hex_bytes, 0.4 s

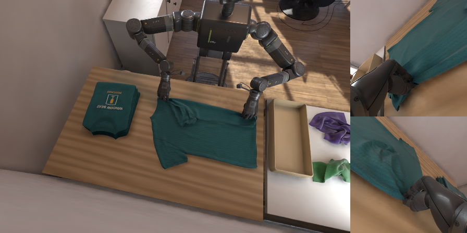R -67 1052 594, -2 100 -9, -17 -9 -98, 1, tips 16 36 125, 22 52 126, 5 51 126, -13 48 122, -28 49 110. L 423 1052 468, -2 100 -7, 24 8 97, 0, tips 15 -36 125, 21 -52 126, 5 -51 125, -12 -47 122, -27 -49 109. Base. Camera 1070, -1 92 40, 100 1 0

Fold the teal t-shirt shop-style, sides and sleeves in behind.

7FF81F73E800800800FFF8008008008008008008008008008008008008008008007F27ED740821808801FFF800800800800800800800800800800800800800800800800800800
